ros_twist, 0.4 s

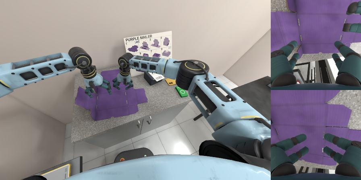R 543 12 64, 0 21 -98, 1 -98 -21, 37, tips 18 -28 114, 19 25 115, -19 26 115, -19 -25 115. L 468 134 140, -1 -5 -100, 1 -100 5, 89, tips 19 53 131, 19 -53 131, -19 -53 131, -19 53 131. Base. Camera 128 -13 562, 60 -10 -79, -16 -99 0

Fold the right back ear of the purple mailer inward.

right_twist: {linear: {x: 0.080, y: -0.103, z: 0.006}, angular: {x: 0.70, y: 0.02, z: 0.01}}
right_gripper: {position: 0.041}
right_thumb: {thumb_x: 0.000, thumb_y: -0.012, thumb_z: 0.003}
right_index: {index_x: 0.000, index_y: 0.012, index_z: 0.001}
right_middle: {middle_x: 0.000, middle_y: 0.012, middle_z: 0.001}
right_ring: {ring_x: 0.000, ring_y: -0.013, ring_z: 0.001}
left_twist: {linear: {x: -0.001, y: -0.003, z: -0.201}, angular: {x: 0.02, y: 0.00, z: 0.00}}
left_gripper: {position: 0.089}
left_thumb: {thumb_x: 0.000, thumb_y: 0.000, thumb_z: 0.000}
left_index: {index_x: 0.000, index_y: 0.000, index_z: 0.000}
left_middle: {middle_x: 0.000, middle_y: 0.000, middle_z: 0.000}
left_ring: {ring_x: 0.000, ring_y: 0.000, ring_z: 0.000}
cmd_vel: {linear: {x: 0.000, y: 0.000}, angular: {z: 0.000}}
